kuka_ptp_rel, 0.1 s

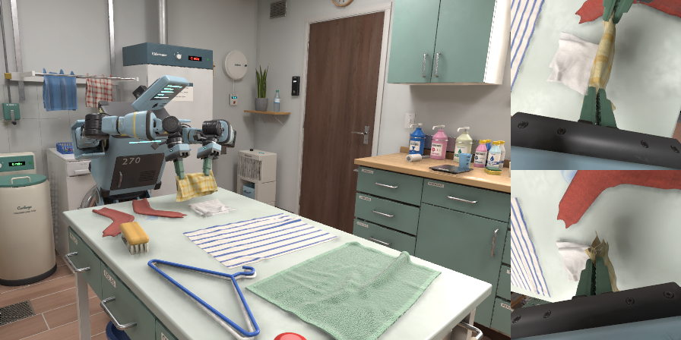R joints 138 13 -100 66 -90 79 -42, 680 -81 979, 35 -2 -94, -93 -9 -35, 3. L joints 122 22 -76 76 83 -74 -35, 668 46 978, 35 -37 -86, -93 -8 -35, 4. Torso joints 339. Base. Camera 1949 -785 1300, -74 64 -20, 65 76 3

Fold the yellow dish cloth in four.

R: PTP_REL {A1 0.46, A2 0.11, A3 -0.98, A4 0.42, A5 0.41, A6 -0.64, A7 1.69}
R: GRIP(0.0)
L: PTP_REL {A1 0.17, A2 -0.35, A3 -0.46, A4 -1.39, A5 0.71, A6 0.55, A7 -2.58}
L: GRIP(6.0)
